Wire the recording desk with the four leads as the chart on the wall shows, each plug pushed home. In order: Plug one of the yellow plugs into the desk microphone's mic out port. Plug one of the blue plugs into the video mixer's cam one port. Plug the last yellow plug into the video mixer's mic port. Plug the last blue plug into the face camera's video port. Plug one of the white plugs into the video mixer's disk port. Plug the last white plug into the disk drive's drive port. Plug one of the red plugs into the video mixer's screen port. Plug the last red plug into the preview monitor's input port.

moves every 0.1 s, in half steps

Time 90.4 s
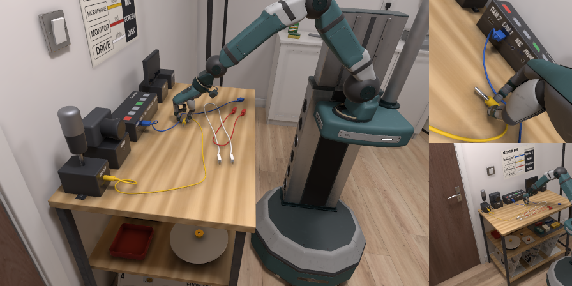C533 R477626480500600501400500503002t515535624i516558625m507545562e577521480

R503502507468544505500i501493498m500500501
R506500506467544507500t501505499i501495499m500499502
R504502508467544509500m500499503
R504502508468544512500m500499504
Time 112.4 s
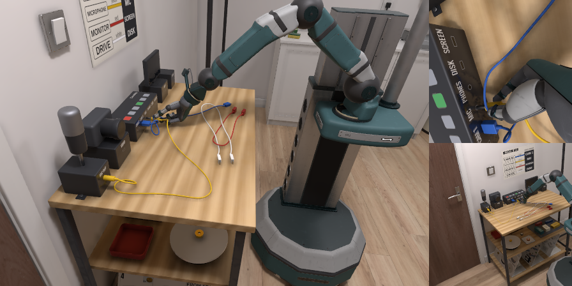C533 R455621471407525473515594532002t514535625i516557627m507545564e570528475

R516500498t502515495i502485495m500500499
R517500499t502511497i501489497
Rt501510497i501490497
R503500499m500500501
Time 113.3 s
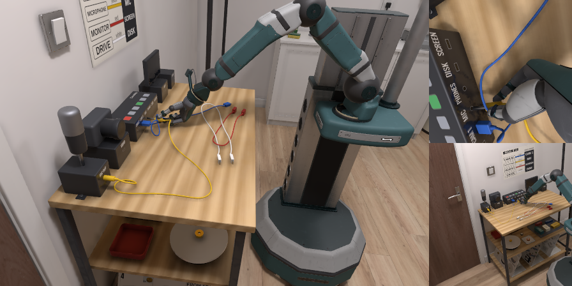C533 R458621470407524473515594531002t514534625i516558627m507545565e571526475

R503500499493508507500
R501498498492508509500
R502500497490508508500
R504500498491508506500
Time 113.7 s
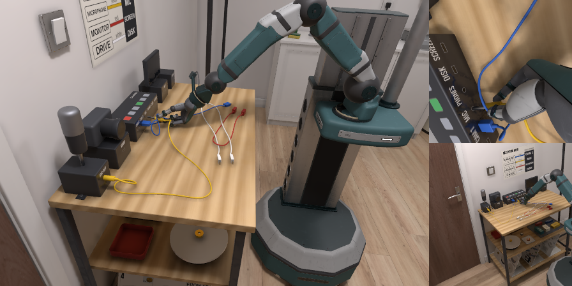C533 R458621470404517478511596524002t514534625i516558627m507545565e572526475

R503500499491508506500
R501500498490508508500
R501502498490508508500
R501500498491506506500
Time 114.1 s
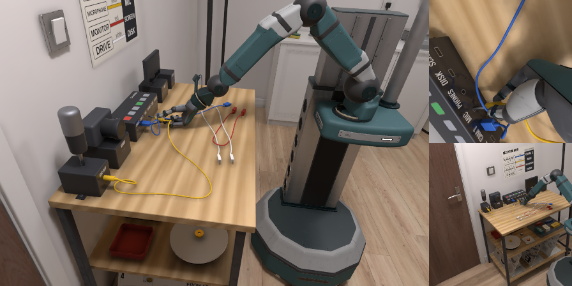C533 R458621470402511483508598517002t514534625i516558627m507545565e571526474

R503500499493506507500
R503500499494504506500
R501500498496502502500
hold
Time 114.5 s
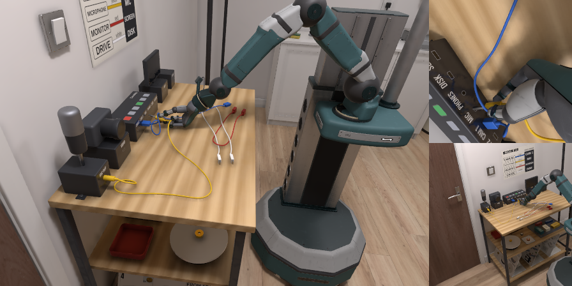C533 R459621470401506485505599512002t514534625i516558627m507545565e571526474

hold
hold
R500500500502498497500
R500500500506496494500
R500500500508494491500
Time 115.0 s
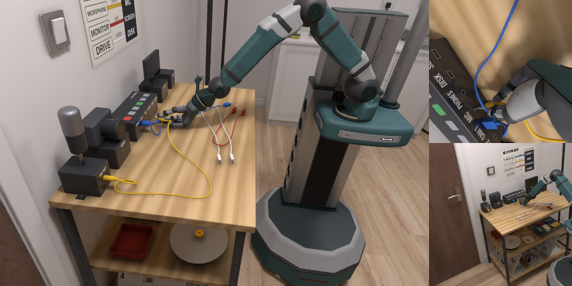C533 R459621470402509484506599514002t514534625i516558627m507545565e572526474

R500500500508492491500
R499498502508492491500
R499498502508492491500
R499498502508494491500
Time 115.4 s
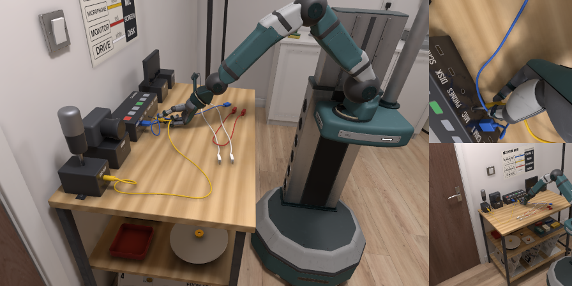C533 R459621470403516480512597521002t514534625i516558627m507545565e572526474

R500500500507494493500
R500500500507492493500
R500500500508492491500
R499498502507494493500
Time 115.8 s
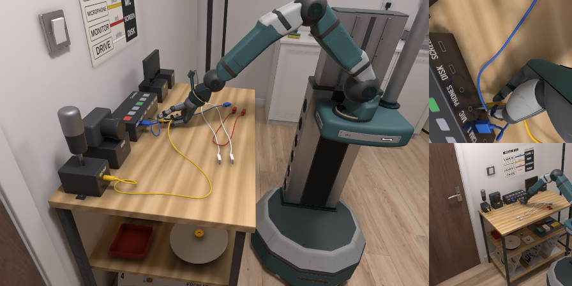C533 R459621470406523475516595527002t514534625i516558627m507545565e572526475

R499498502504494493500
hold
hold
R498498503500500500500
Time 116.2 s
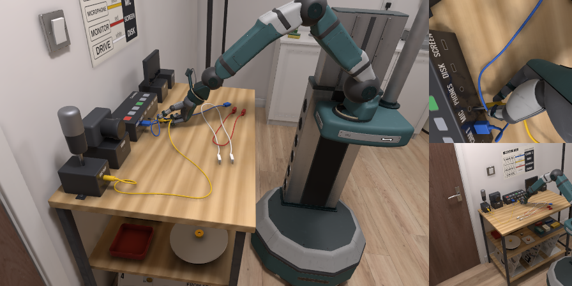C533 R458621470407527474519594530002t514534625i516558627m507545565e572526475

R494494506
R493498503
R493502500
R494504498
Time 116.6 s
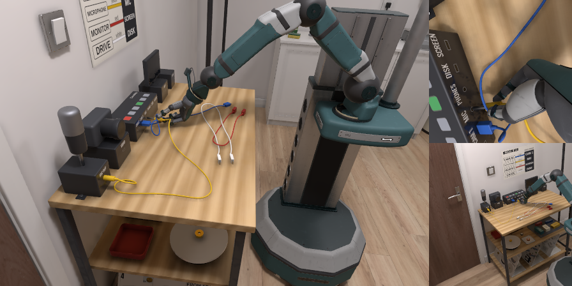C533 R457621470407527474519594530002t514534625i516558627m507545565e571526475

R494504498
R494502498
R492500502
R489500502
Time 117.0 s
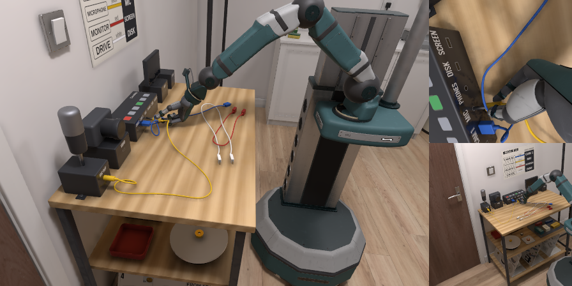C533 R456621470407527474519594530002t514534625i516558627m507545565e570527475

R488500504
R492498502
Rt503511497i502489496
Rt503513497i502488496m500500499
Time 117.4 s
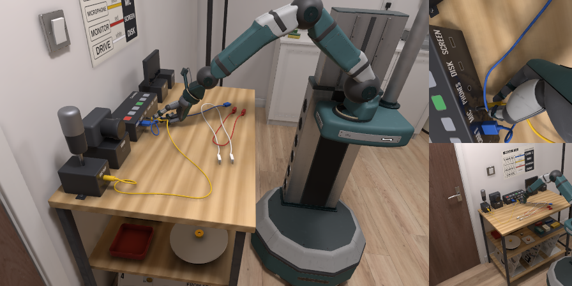C533 R454621471407527474519593530002t513534625i516557627m507545565e569528475

Rt503514496i502486495
R497500501t503516495i502485495m500500498
R503500499t503517494i503483494
R511500498t503518495
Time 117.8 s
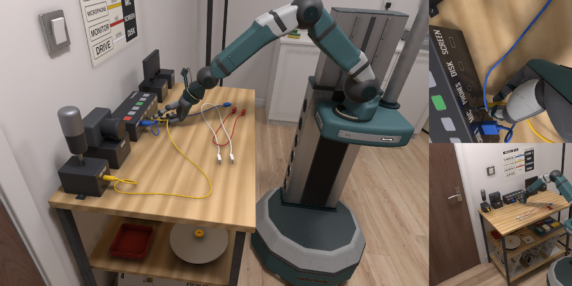C533 R455621471407527474519594530001t513535625i516557626m507545563e570528475

R516502498t503516496i503485495
R517500499t503514496i502486495
Rt502510497i501490497
Ri501489497m500500501
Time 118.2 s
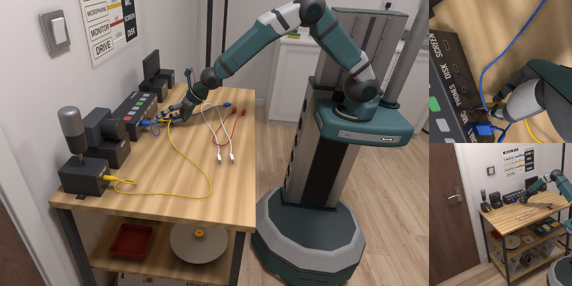C533 R458621470407527474519594530002t513535625i516557627m507545563e571526475

hold
hold
R503500499498504503500
R503500499493506507500
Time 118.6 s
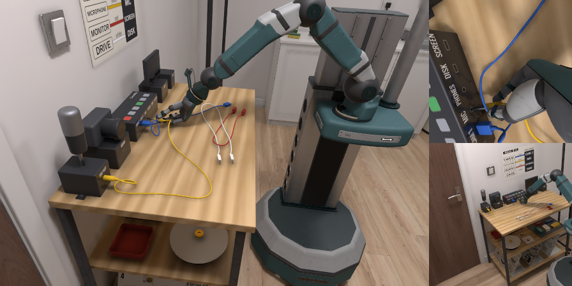C533 R458621470407526475518594529002t513534625i516557627m507545564e571526475

R501500498492508509500
R503500499492508509500
R503500499492506509500
R503498499492506509500
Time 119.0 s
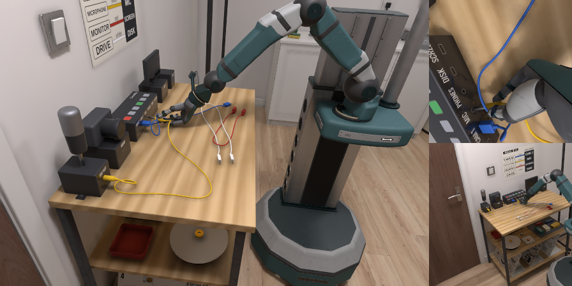C533 R458621470404518479513596523002t513534625i516557627m507545564e572526475

R503500499493506507500
R501500498492506509500
R501500498492506509500
R503500499492506509500
